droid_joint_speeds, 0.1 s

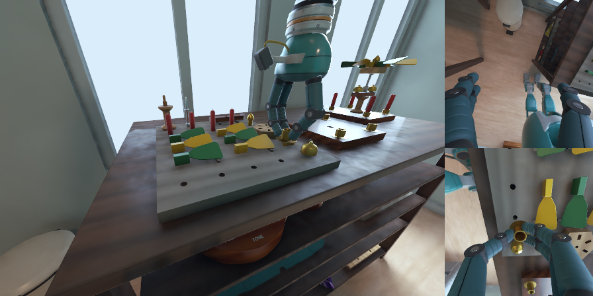R joints 105 107 -87 141 95 -74 70, 327 -314 81, -1 0 -100, 97 -22 -1, 12, tips 0 -15 145, 12 13 146, -12 15 146. L joints 114 74 -53 98 -72 115 -33, 472 243 299, 0 0 -100, 0 -100 0, 126, tips 0 75 145, 12 -74 147, -12 -74 147. Torso joints 409. Base. Head -35 25. Camera 175 -53 170, 74 -52 -42, -57 -82 0

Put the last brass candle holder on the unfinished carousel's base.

[-0.04, 0.30, 0.08, -0.55, 0.25, -0.15, -0.86, 1.00, 0.000, 0.010, 0.000, 0.000, 0.000, 0.000, 0.000, -0.010, -0.001, 0.00, 0.00, 0.00, 0.00, 0.00, 0.00, -0.01, 0.00, 0.000, 0.000, 0.000, 0.000, 0.000, 0.000, 0.000, 0.000, 0.000, 0.000, 0.000, 0.000, 0.00, 0.00, 0.00]
